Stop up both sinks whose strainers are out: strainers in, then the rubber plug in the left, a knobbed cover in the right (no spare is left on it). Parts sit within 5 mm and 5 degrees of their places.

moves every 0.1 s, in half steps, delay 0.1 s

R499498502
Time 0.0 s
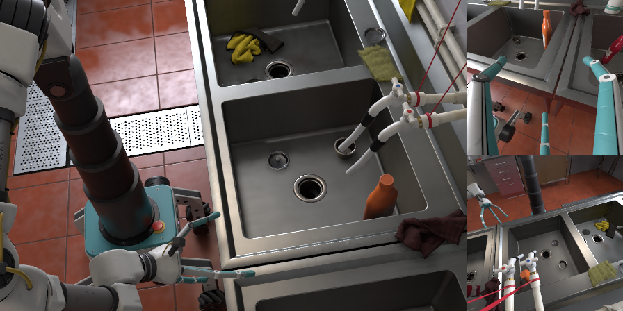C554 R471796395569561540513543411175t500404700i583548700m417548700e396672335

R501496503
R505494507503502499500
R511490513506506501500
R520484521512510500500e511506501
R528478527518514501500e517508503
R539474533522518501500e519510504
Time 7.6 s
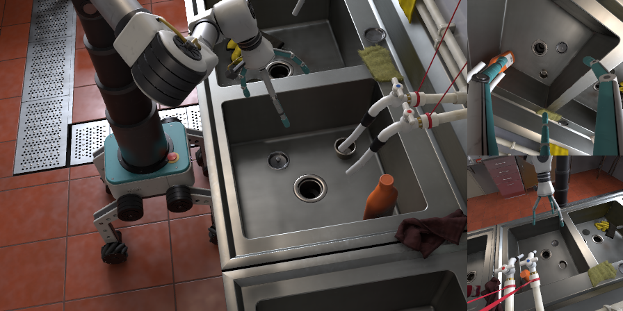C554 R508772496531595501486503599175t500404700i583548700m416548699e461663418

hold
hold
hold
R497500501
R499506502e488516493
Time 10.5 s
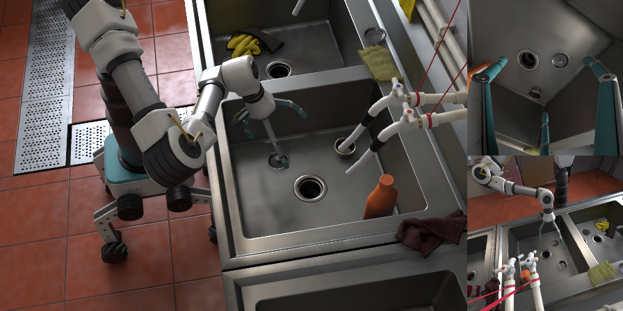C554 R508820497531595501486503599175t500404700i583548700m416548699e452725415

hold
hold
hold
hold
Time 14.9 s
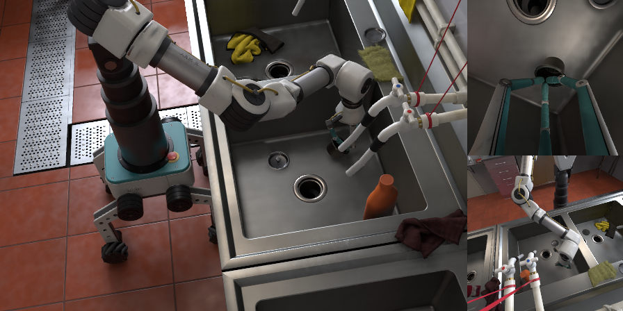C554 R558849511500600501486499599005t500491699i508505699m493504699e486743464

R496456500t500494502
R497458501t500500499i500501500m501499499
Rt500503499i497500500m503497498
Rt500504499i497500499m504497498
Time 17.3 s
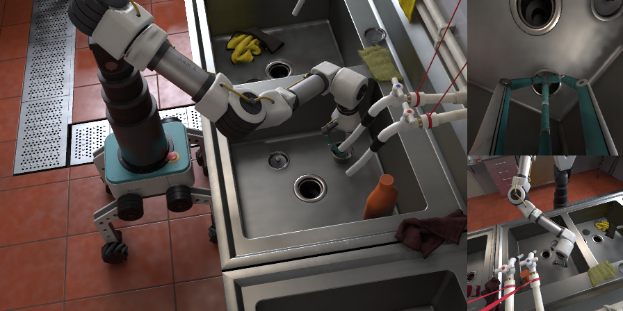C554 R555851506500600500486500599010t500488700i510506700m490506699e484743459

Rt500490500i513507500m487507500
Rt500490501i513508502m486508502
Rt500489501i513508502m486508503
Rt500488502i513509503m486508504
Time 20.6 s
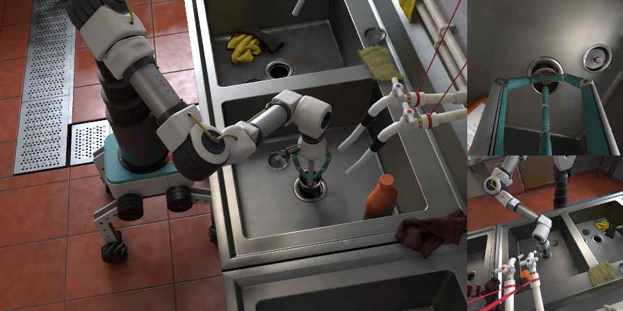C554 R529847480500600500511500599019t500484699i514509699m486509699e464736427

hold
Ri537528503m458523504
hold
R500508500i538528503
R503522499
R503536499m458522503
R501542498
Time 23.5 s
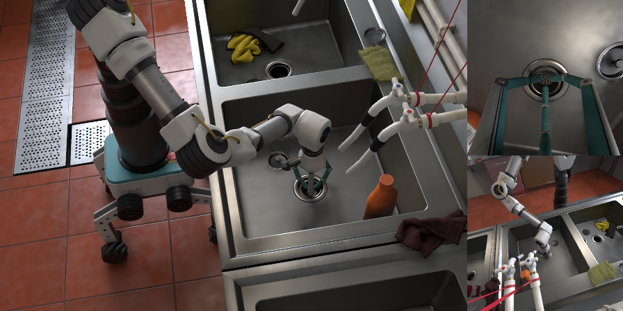C554 R530861479500600500511500599019t500485699i514509699m486509699e464743433

R498494499t500503501i499499501m501499501
R499490502t500503500i497497500m502497500
R499480502t500501499i499498499m501499499
R499468502t500516494i480488492m520489492
R499450502t500529487i465480481m535480481
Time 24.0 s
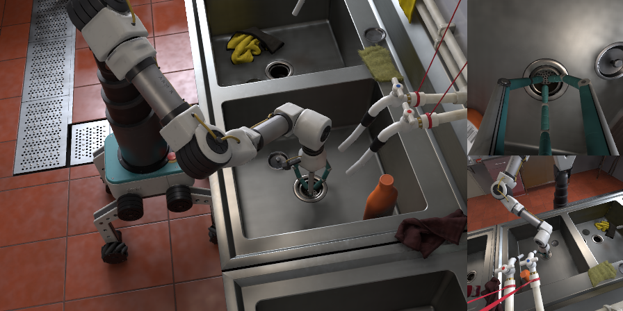C554 R530859480500600500511500599013t500488699i512507699m488507699e464742432

R499434502t500497501i502501501m498501501e502466476
R501414507500502496500t500493503i506503503m494503503
R501400514499506490500
R504390530498510478500
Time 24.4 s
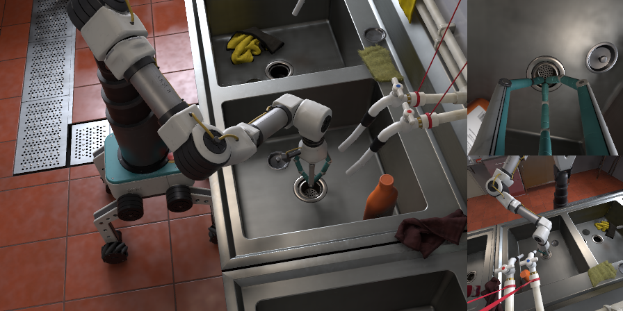C554 R530848480502600500512500599007t500490699i508505698m491505698e464737428

R500386544500514468500
R497390558501514462500
R496392569505516459500
R496396580508516465500
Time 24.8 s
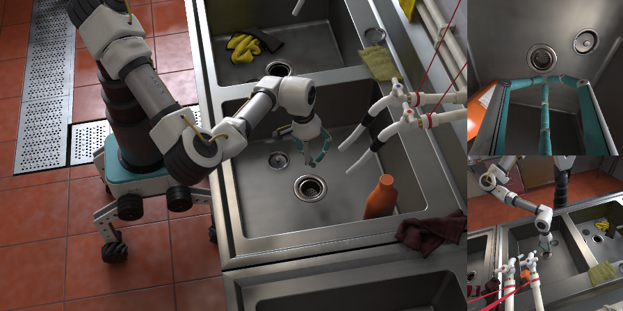C554 R532830487519598499519498598010t500489699i510505699m490505699e461732422

R496400589512518475500
R495404598513520485500
R496410605515520494500e536514534
R493418611516522500500e545518546
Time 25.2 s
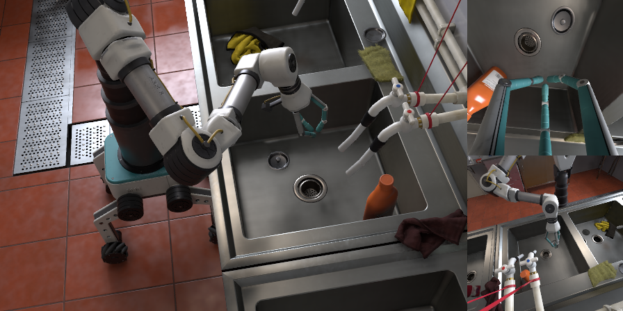C554 R532812504533594503530487594010t500489699i510505699m490505699e462734424

R491424614517522503500e550520554
R488434619519522504500
R486442623519522504500
R483454628519522504500
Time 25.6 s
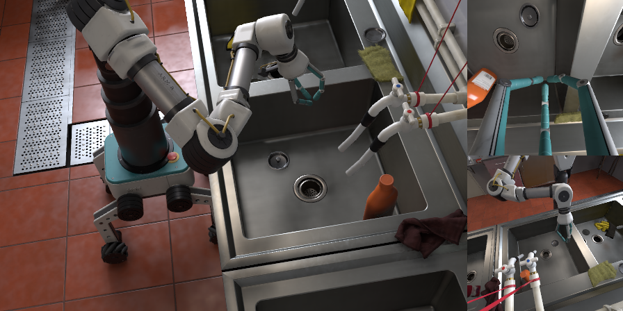C554 R530800524532594508542478588010t500489699i510505699m490505699e470738435

R479464631519522504500
R475480633518522505500
R474498632518520505500
R470524626517520507500
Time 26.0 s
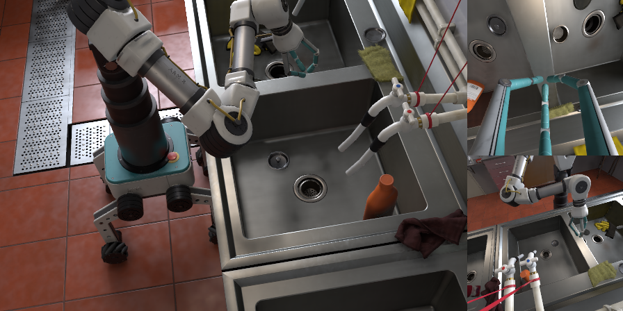C554 R527796543531594513552471580010t500489699i510505699m490505699e476744447

R468548618517520507500e502552586
R466574600513520510500
R468594581507520511500
R473608556499518518500
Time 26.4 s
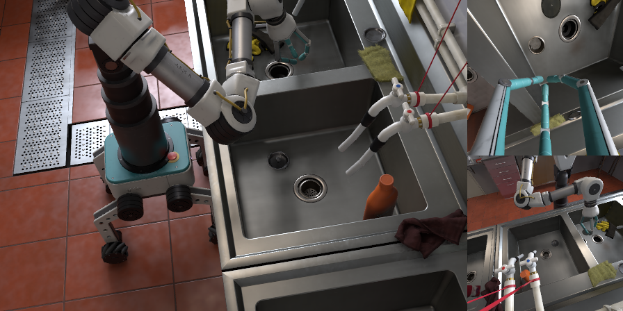C554 R522805562528594517563468571010t500489699i510505699m490506699e477753462

R480610535490516526500
R486608517483514534500
R488604505479512537500
R491596495482512531500
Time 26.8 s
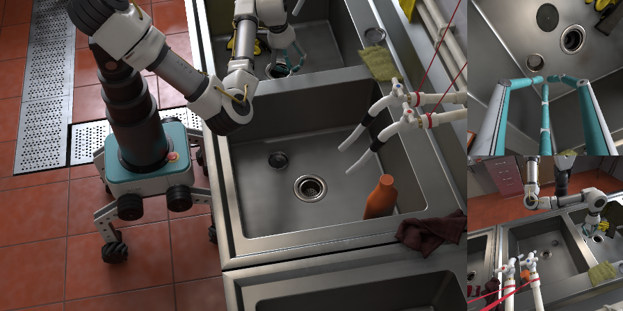C554 R518824568515598510573483566010t500489699i510505699m490506699e475760474

R494586490485510526500
R495570488490508517500e501504526
R498552492
R498530495
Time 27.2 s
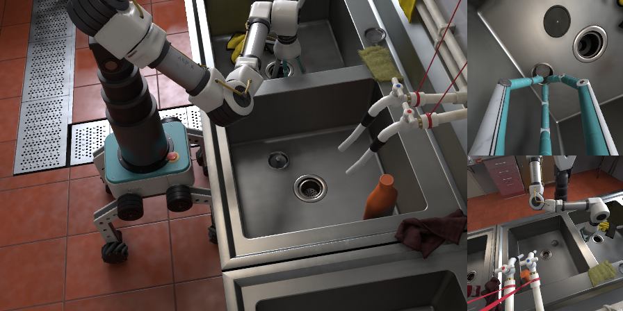C554 R516838565500600501578499563010t500489699i510505699m490506699e476761482

hold
hold
hold
hold
R496518500498500499500
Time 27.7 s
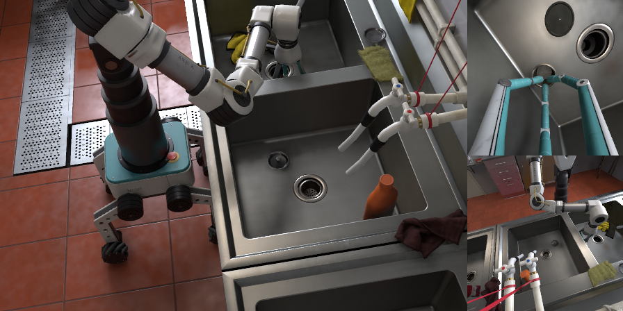C554 R516841565500600501578500562010t500489699i510505699m490506699e475762483

R491536500
R491548500
R494542499
R496534500
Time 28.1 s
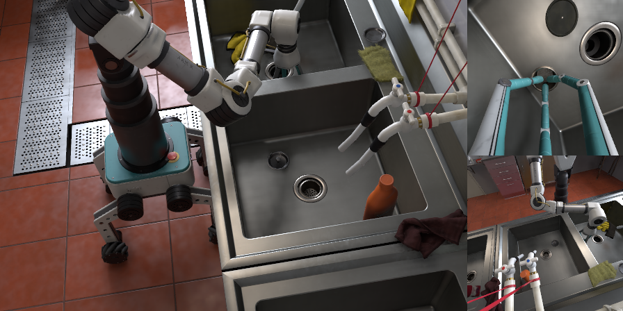C554 R516847565500600500578500562010t500489699i510505699m490506699e474763484

R497524501
hold
hold
hold
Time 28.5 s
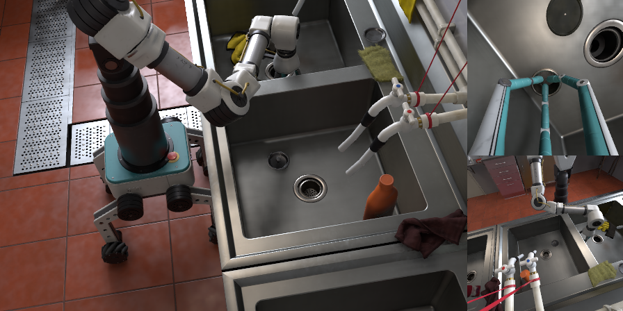C554 R515851565500600500578500562010t500488699i510505699m490505699e473764485

Rt500496500i504502501m497502501
Rt500491500i510506501m490506501
Rt500491500i511507501m488507501
Rt500491501i513508501m487507501
Rt500490502i513508502m488507502
Rt500490502i514508503m487508503
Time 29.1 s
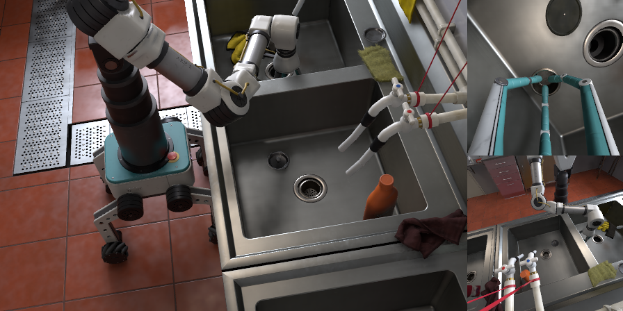C554 R516850565500600500578500562017t500485698i512508697m487507697e473764485

Rt500489502i515507503m487508503
R498498499t500488502i516508503m486509503
R497494498t500487503i517509504m485510504
R498484499t500487502i517510504m484510504
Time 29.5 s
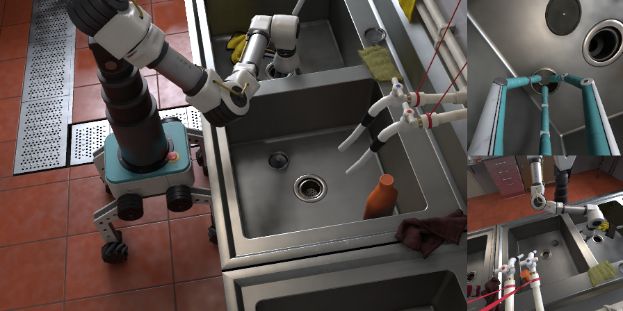C554 R516850565500600500578500562019t500483698i514507697m487507697e473764484

R498474503t500486503i518511505m483511505
R497470517498506499500t500486503m482511505
R493470533498510499500t500485503i519511505m481512505
R490476554501518498500t500484503i520512505m480512505
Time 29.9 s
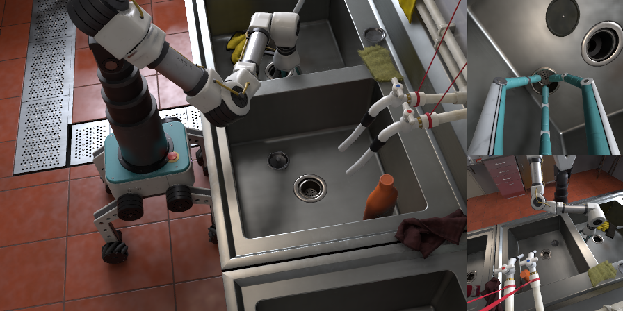C554 R515847565500600500579500562020t500483698i514508698m487508698e473763484

R488480569501524498500i521513505m479513505
R488486578502530497500t500483504i522513505m478513505
R488490583500534496500t500482504i523514505m477514505e494504575
R488494583500536496500t500481504i524515505m476515505
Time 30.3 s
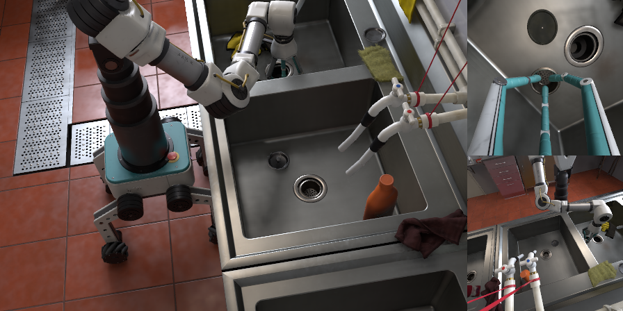C554 R514844575501600500586499552020t500483698i514507698m486508698e473765493

R488496583500536496500i525516505m475516505
R487500584502536497500t500480503i526516505
R486502586502534497500i527517505m473517504
R488506583502530497500t500479503
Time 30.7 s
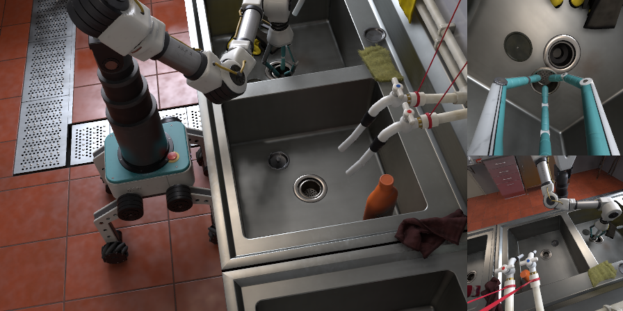C554 R512844591503600500595497530020t500482699i514507698m486507698e470765510

R488508574502526497500t500478503i528518505m471518504
R492512555502518497500i529519506m471519505
R493514537502512497500t500477504i530519505m470519505
R495510520501506498500i531520505m469520505
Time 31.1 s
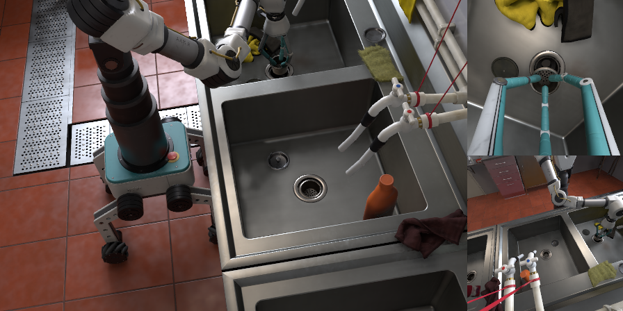C554 R511845602505600500598495517020t500483699i514508699m486508698e467764521

Rt500476504i532521505m468520505
Ri533521505m467521505
R499498502i534522504m466521504
Ri535522504m465522504
Rt500475504i536523504m464522504
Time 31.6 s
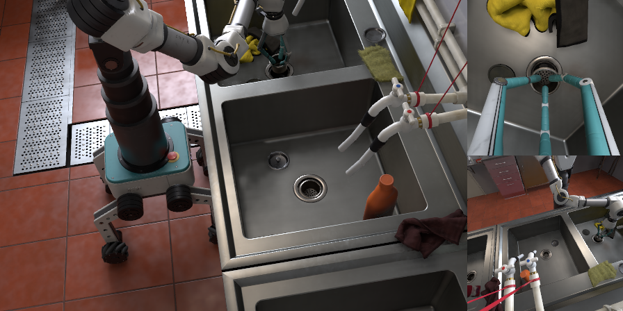C554 R510847604505600500599495515020t500483699i514508699m486508698e467764522

R499510502m463523504
R498530499i537524504m462523504
R497550498501500498500i538524504m461524504
R497560498i539525504m460524504
R498556499i540525504m459525504e493502512
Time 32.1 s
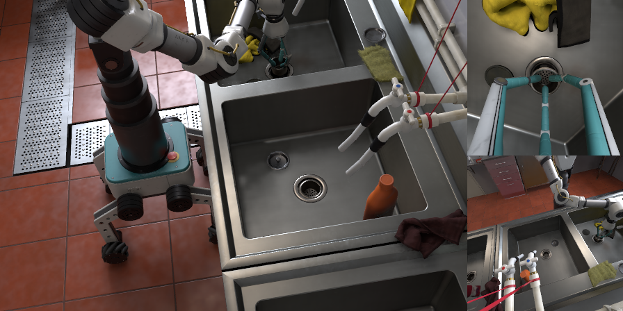C554 R510852604505600501599495515020t500483699i514508699m486508699e465765523

R497544501
R499530502
R497518501
R497510501m459524504
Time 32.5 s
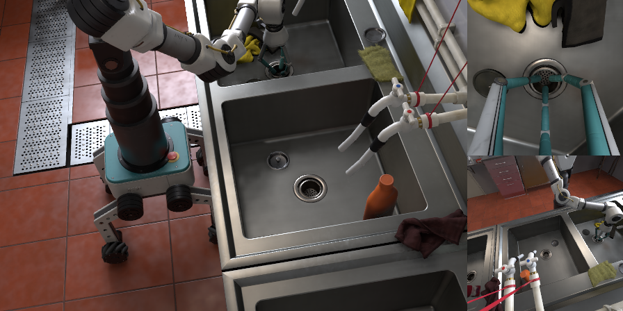C554 R510859604506600501599494515020t500483699i514508699m486508699e464765524

R498504499
hold
hold
R500500500t500497502i507504503m492504503
R500498500t500501502i500500502m499500502
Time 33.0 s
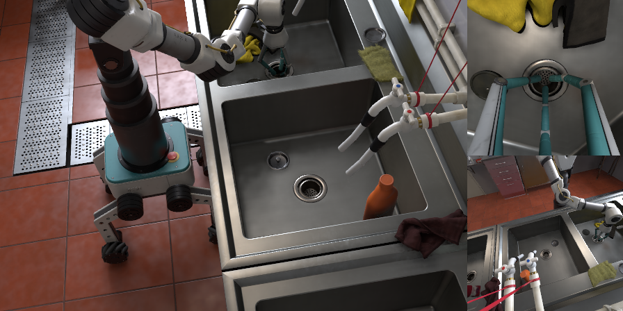C554 R510860604505600501599494515020t500483699i514508699m486508699e464765525

R500494500t500502501i498498501m501498501
R498490499t500504500i496497500m504497500
R498482499t500510496i488493495m512493495
R497470501t500524490i471483485m529483485
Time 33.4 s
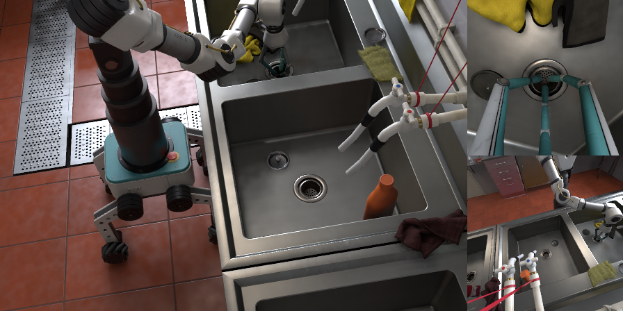C554 R510860604506600501599494515013t500487699i511507700m488507700e464765524

R499452502t500499501i501500501m499500501
R497436501t500504499i492496497m508496498
R489436491499500502500t500514495i481489491m519490492
R477446480t500496502i505503502m496503502
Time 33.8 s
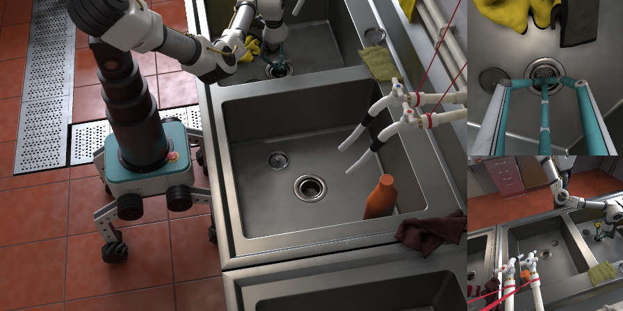C554 R510853604506600501599494515000t500492698i505503698m494503698e465765522

R460460466500500504500e499516449
R443472454500500504500t500495502e491524438
R430482440499500506500
R420492434499500506500
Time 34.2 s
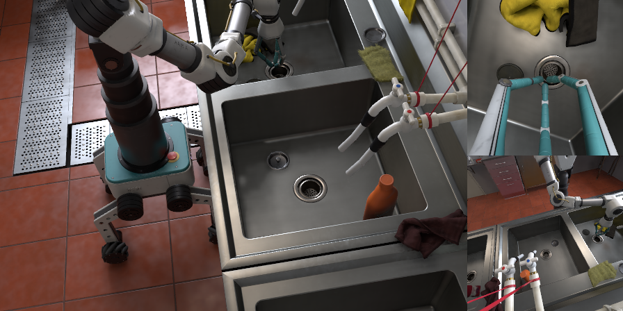C554 R504845598504600501599496515009t500489700i510505700m491505699e464769511

R425500437497500505500
R435508447497500505500
R453516462
R468520475
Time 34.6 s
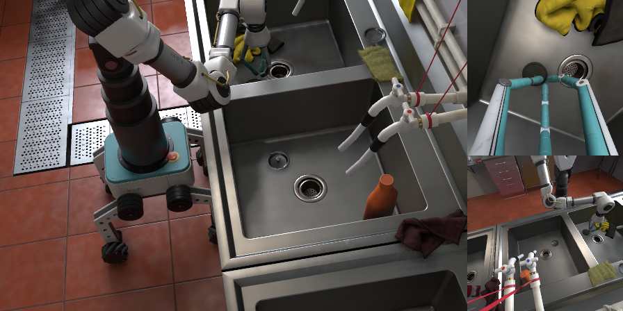C554 R493845588501600501599498515009t500489700i510506700m491505700e460773502

R482514487499500502500
hold
hold
hold
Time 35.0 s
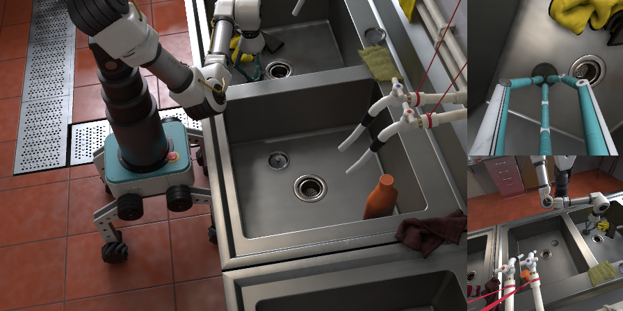C554 R489848585500600500599500515009t500489700i510506700m491505700e458775499

R499508502t500497500i502501500m497502500
R499514502t500492500i507504500m493504500
R499520502t500487500i511507500m488507500
R499520502t500484500i514508500m486508500
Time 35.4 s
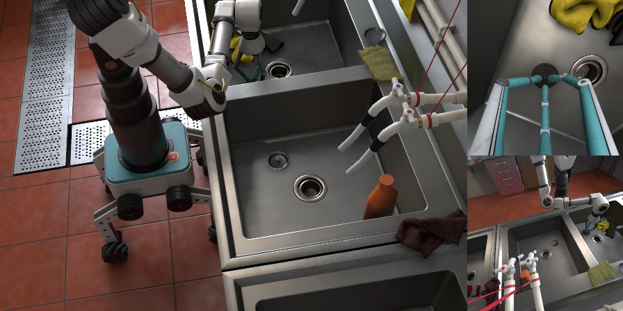C554 R489850585500600500599500515020t500483700i514508700m486508700e457775499

R497522501t500483500i515509500m485509500
R497522501t500483500i515509500m485509500
R499522502500500500500t500484500i515509500m485509500
R499520502t500489500i511506500m489506500
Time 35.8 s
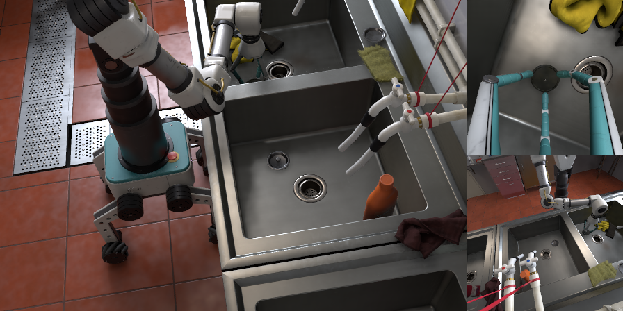C554 R488853585500600500599500515064t500460700i533519700m467519700e457776500

R499520502t500494500
R499516502e504498500
R499512502
hold
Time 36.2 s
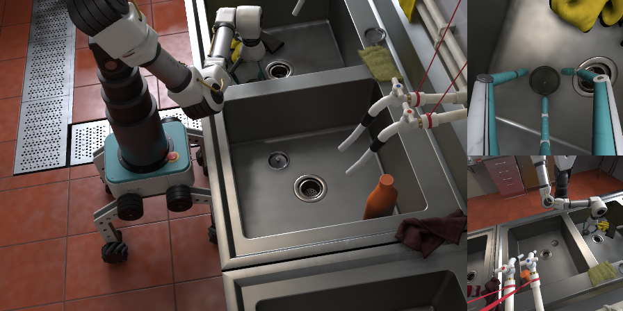C554 R489857585500600500599500515082t500452700i540523699m458523699e457776500

R498504499m500501500
Ri502502500
Rm501502500
hold
R498504499t500505500i496498500m505499500
hold
Rm505498501
Rt500505500i496498501m504498501
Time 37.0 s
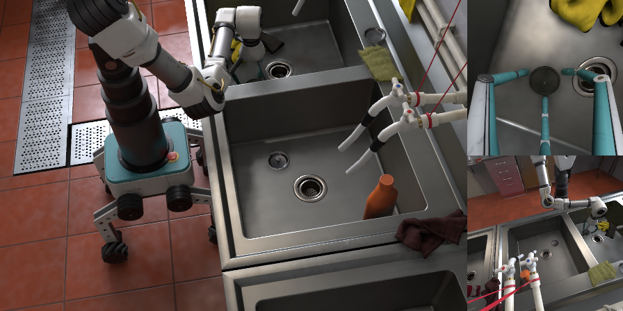C554 R489857585500600500599500515078t500455700i539523699m460523699e457775500

Rt500505500i496498500m504497500
Rt500505500i496498500m504498500
Rt500505500i496498500m504498500
Rt500505500i496498500m504498500
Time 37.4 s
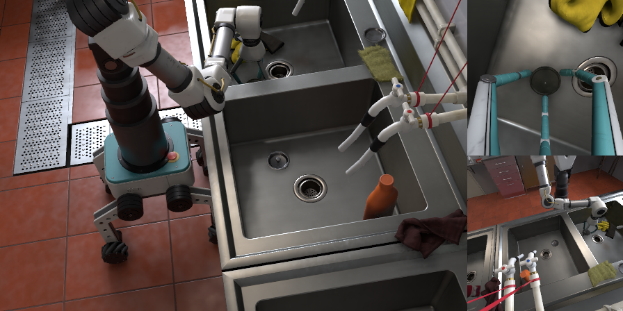C554 R489857585500600500599500515069t500461700i536521699m463521699e457775500

Rt500501500i496497500
Rt500502500i498499500m502499500
Rt500506499i493496499m507496499
hold
R498502499t500506499m507496499
R498496499i493496499
R498488499
R498478499
R504468505
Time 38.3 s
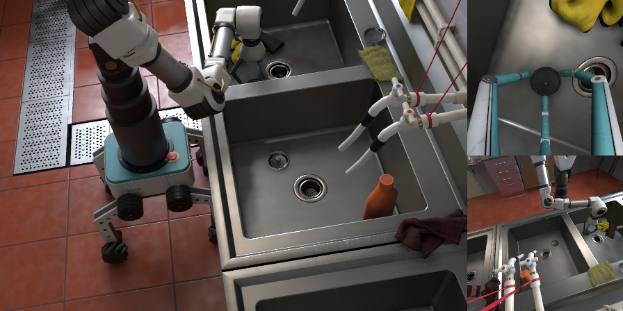C554 R489856585500600500599500515066t500462699i534520699m464521699e457775500

R514462512
R528462527
R545468542
R562476558499500497500
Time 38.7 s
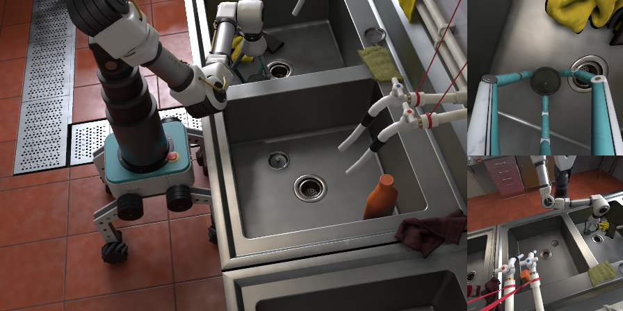C554 R492850588500600500599500515066t500462699i534520699m464521699e460774504

R575486567500500496500
R575494567
R567502561
R553510548
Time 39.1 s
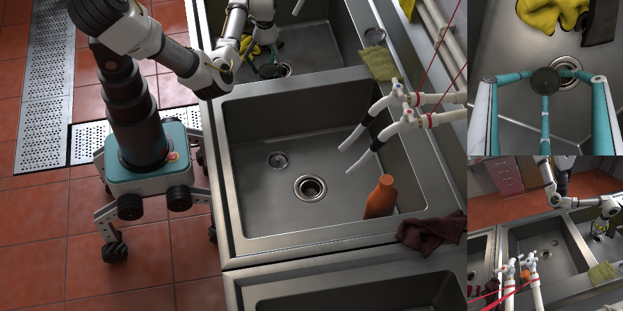C554 R503849598501600500599499515066t500462699i534520699m464521699e465767517

R537514532
R521514519502500497500
hold
hold
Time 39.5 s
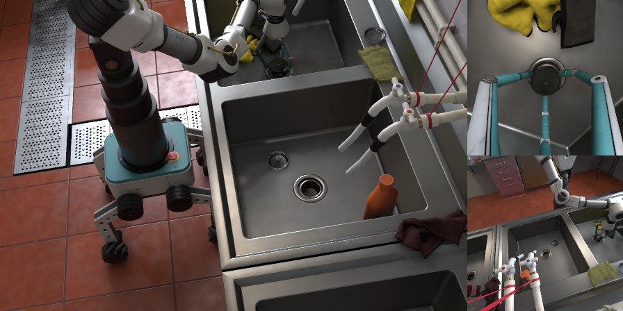C554 R510851603502600500599498515066t500462699i534520699m464521699e466764523

R499500502
hold
hold
hold
hold
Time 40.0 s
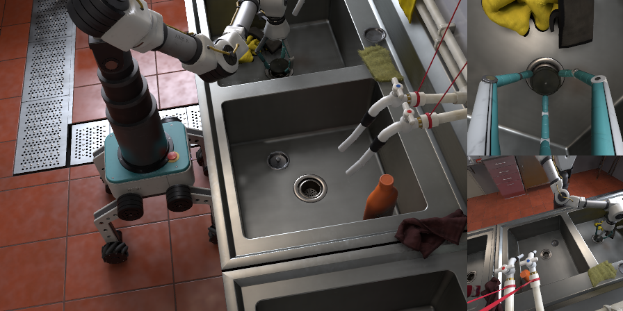C554 R510851604502600501599497515066t500462699i534520699m464521699e466765523

R496510502
R495522504498500499500e500494512
R494528503
R496522502
R497514501
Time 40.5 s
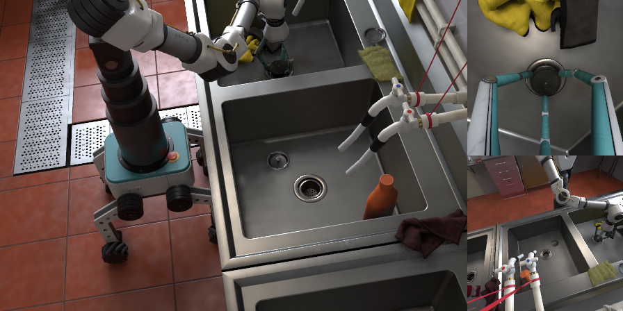C554 R510854604503600500599497515066t500462699i534520699m464521699e466764524

R500508500
hold
hold
hold
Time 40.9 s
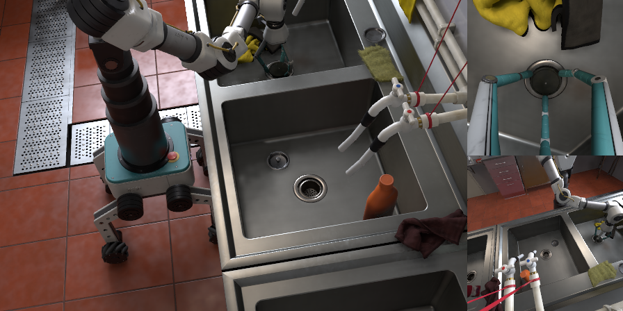C554 R510856604503600500599497515066t500463699i534520699m464521699e465764525

Rt500503500i497498500m503498500
Rt500501500i500500501m500500501
Rt500499500i501500500m499500500
Rt500498500i501501500m499501500
Rt500497500i502501499m498501499
